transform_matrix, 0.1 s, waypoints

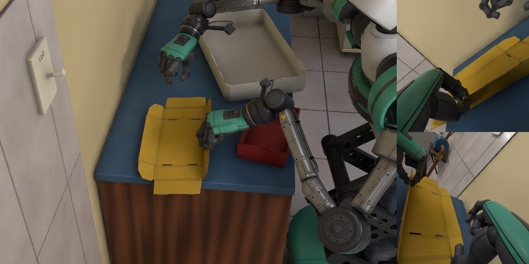R 596 -137 94, 19 28 -94, 50 80 34, 27, tips 16 18 107, 16 77 108, 6 43 74, -10 40 66, -21 39 59. L 512 54 45, 35 -2 -94, -94 5 -35, 0, tips 15 -41 124, 23 -53 125, 6 -53 125, -10 -41 58, -21 -39 53. Base. Camera 554 1113 981, -1 -76 -65, -100 2 -1
right matrix: -0.846 0.499 0.187 0.596 0.533 0.798 0.283 -0.137 -0.007 0.339 -0.941 0.094; gripper: 0.027; thumb: 0.016 0.018 0.107; index: 0.016 0.077 0.108; middle: 0.006 0.043 0.074; ring: -0.010 0.040 0.066; little: -0.021 0.039 0.059
left matrix: -0.055 -0.937 0.346 0.512 -0.999 0.050 -0.023 0.054 0.004 -0.347 -0.938 0.045; gripper: 0.000; thumb: 0.015 -0.041 0.124; index: 0.023 -0.053 0.125; middle: 0.006 -0.053 0.125; ring: -0.010 -0.041 0.058; little: -0.021 -0.039 0.053
base: 0.000 0.000 0.000

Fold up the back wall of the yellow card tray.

right matrix: -0.847 0.499 0.183 0.596 0.531 0.799 0.282 -0.137 -0.005 0.336 -0.942 0.093
left matrix: 0.031 -0.938 0.346 0.510 -1.000 -0.029 0.011 0.044 -0.001 -0.346 -0.938 0.041; thumb: 0.017 -0.061 0.115; index: 0.021 -0.042 0.121; middle: 0.005 -0.043 0.120; ring: -0.010 -0.041 0.057; little: -0.021 -0.041 0.051
base: 0.000 0.000 -0.001
